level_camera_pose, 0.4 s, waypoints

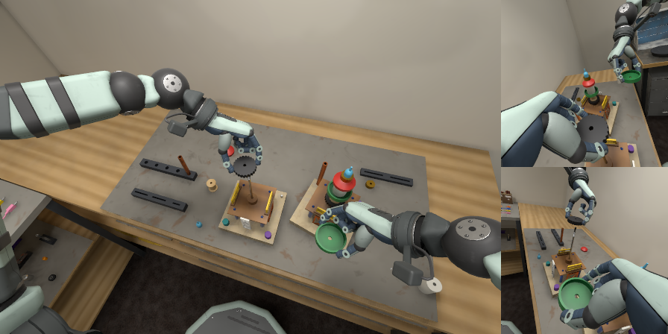R 122 446 133, -51 84 -18, -32 0 95, 33, tips 13 8 105, 13 72 106, 5 37 54, -8 35 48. L -39 403 276, 16 85 -49, -96 2 -27, 30, tips 13 -9 104, 12 -66 105, 6 -37 55, -8 -36 48. Base. Camera 675, -6 83 55, 100 7 0
R531611283449584482468500595033t500500500i500500500m500500500r500500500 L490601319516585451404502473030t500500500i500500500m500500500r500500500 B500500500

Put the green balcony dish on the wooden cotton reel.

R514608287451584476456501590019t501507500i500493500 L491604319517585450404504473016t500492499i501508499
